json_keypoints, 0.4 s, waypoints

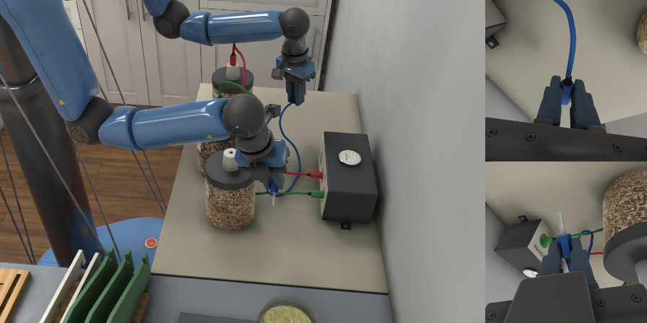R 529 -204 1015, 27 26 -92, -96 12 -25, 17. L 554 171 974, 12 5 -99, -81 59 -6, 17. Base. Camera 552 -933 1728, -9 73 -67, 99 15 3
{"right": {"points": [495.8, -235.4, 1126.0, 546.3, -205.8, 1019.7, 511.1, -201.6, 1010.4]}, "left": {"points": [540.0, 164.9, 1092.6, 539.1, 182.0, 972.4, 568.7, 160.3, 974.8]}, "base": [0.0, 0.0, 0.000]}

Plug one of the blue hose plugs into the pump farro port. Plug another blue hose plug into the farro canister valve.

{"right": {"points": [439.2, -252.3, 1170.0, 492.9, -185.1, 1085.7, 474.5, -178.7, 1081.4]}, "left": {"points": [546.2, 76.4, 1056.3, 558.2, 81.6, 936.6, 568.4, 64.5, 938.6]}, "base": [0.2, 0.0, 0.000]}
